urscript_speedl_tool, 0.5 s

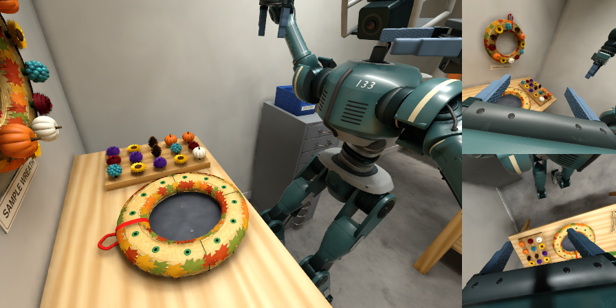R 128 4 773, 0 100 0, 37 0 -93, 110. L 267 3 388, -92 7 39, 38 -12 92, 110. Base. Camera 473, 3 51 86, 100 -5 0

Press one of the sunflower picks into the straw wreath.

speedl(in_tool([0.000, 0.000, 0.000, 0.00, 0.00, 0.00]), a=5) # right
rq_move(0) # right
speedl(in_tool([0.000, 0.000, 0.000, 0.00, 0.00, 0.00]), a=5) # left
rq_move(0) # left
set_base([0.188, -0.047, 0.182])
